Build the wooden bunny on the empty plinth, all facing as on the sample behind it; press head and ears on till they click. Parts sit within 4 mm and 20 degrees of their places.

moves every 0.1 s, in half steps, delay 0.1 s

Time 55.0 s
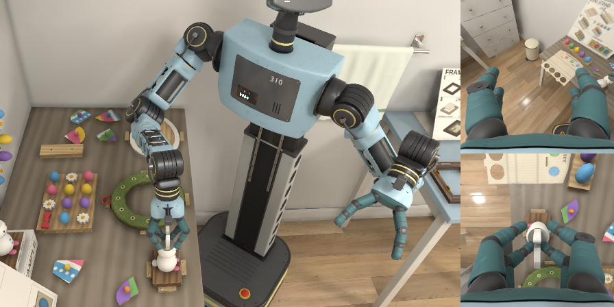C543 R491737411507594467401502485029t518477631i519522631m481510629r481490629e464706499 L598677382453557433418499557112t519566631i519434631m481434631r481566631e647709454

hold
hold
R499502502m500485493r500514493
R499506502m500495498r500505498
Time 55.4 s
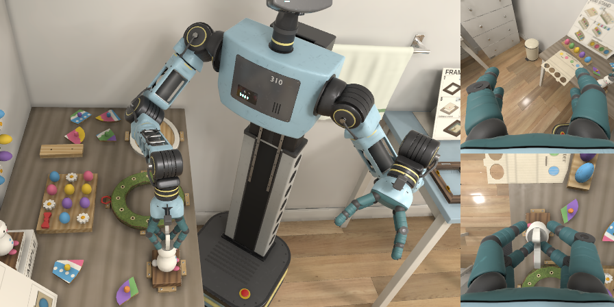C543 R491737412507594467401502485029t518477631i519522631m481510629r481490629e464706500 L598677382453557433418499557112t519566631i519434631m481434631r481566631e647709454

Rt500499500i500501500m500501500r500499500
R499502504t500496500i500504500m500503500r500497500
R499488504t500495500i500506500m500505500r500495500
R500476506t500498500i500503500
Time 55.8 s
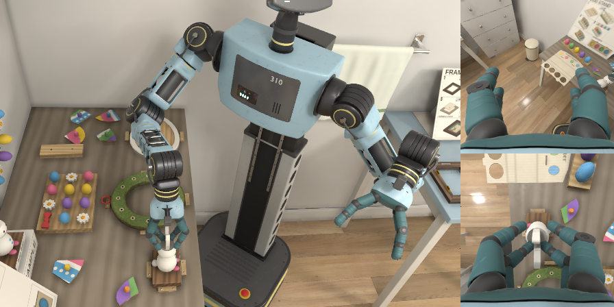C543 R491737412507594467401502485031t518476631i519523631m481512629r481488629e464706500 L598677382453557433418499557112t519566631i519434631m481434631r481566631e647709454

R499462508m500507501r500493501
R498454510i500499500m500509501r500492501e490482492
R498454510m500508501r500492501
R497464507m500506501r500494501
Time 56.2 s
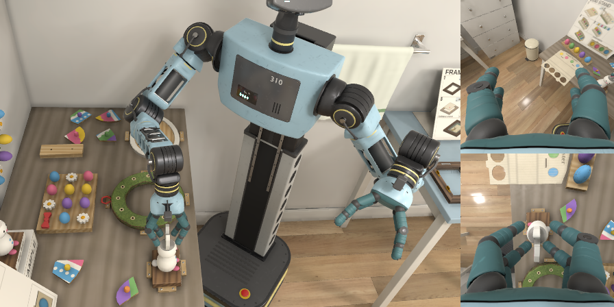C543 R491733412507594467401502485037t518474631i519527631m481519630r481481630e463705499 L598677382453557433418499557112t519566631i519434631m481434631r481566631e647709454

R500476506m500504501r500496501
hold
hold
Rr500499500
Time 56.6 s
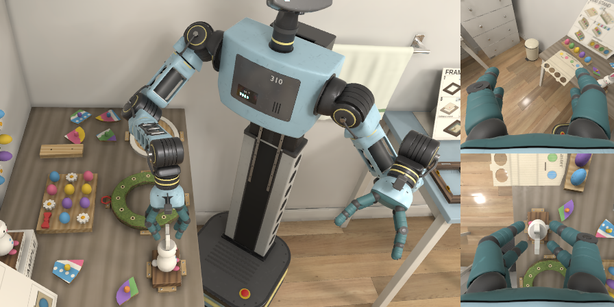C543 R491728413507594467401502485036t518474631i519526631m481525631r481476631e462703498 L598677382453557433418499557112t519566631i519434631m481434631r481566631e647709454

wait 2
Rt500496500i500504500m500489501r500511501
Rm500485499r500515499
Rm500485498r500515498
Rm500485496r500515496
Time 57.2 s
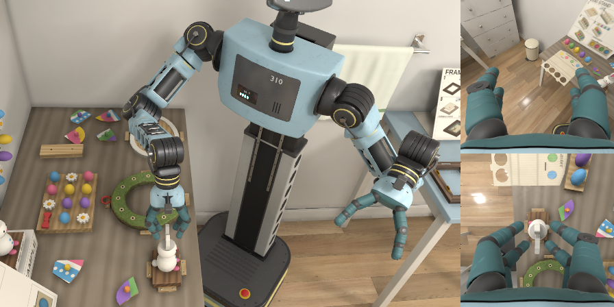C543 R491728413507594467401502485040t518472631i519528631m481518632r481482632e462703498 L598677382453557433418499557112t519566631i519434631m481434631r481566631e647709454

hold
Rr500507498
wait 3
R499506504
R499512504
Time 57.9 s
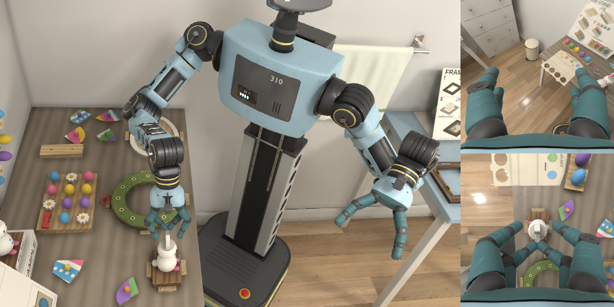C543 R491728413507594467401502485043t518470631i519530631m481507629r481494629e462703498 L598677382453557433418499557112t519566631i519434631m481434631r481566631e647709454

R499518504
R499520504
R499524504r500504499
R499528504m500493498r500507498
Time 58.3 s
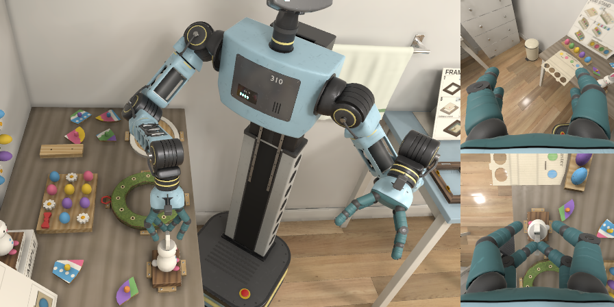C543 R491729413507594467401502485043t518470631i519530631m481507629r481494629e462703499 L598677383453557433418499557112t519566631i519434631m481434631r481566631e647709454

R497528503m500490497r500509497
Rm500488496r500511497
Rm500486496r500513497
hold
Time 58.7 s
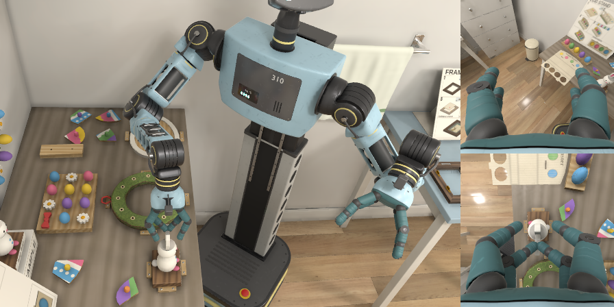C543 R491730413507594467401502485043t518470631i519530631m481506629r481494628e462703499 L599677383453557433418499557112t519566631i519434631m481434631r481566631e647709454

hold
hold
R497512501
R497494501
R496476499
